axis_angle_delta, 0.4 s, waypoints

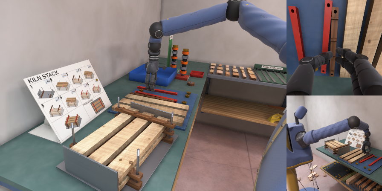R 846 -342 942, 0 1 -100, -27 96 1, 5, tips 0 -15 177, 15 13 178, -15 13 178. Base. Camera 193 617 1372, 55 -74 -39, -79 -61 5

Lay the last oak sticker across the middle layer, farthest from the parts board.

position: 0.0 -0.1 -4.7; gripper: 0.6; thumb: 0.0 0.0 0.0; index: 0.0 0.1 0.0; middle: 0.0 0.0 0.0
base: 0.0 0.0 0.0
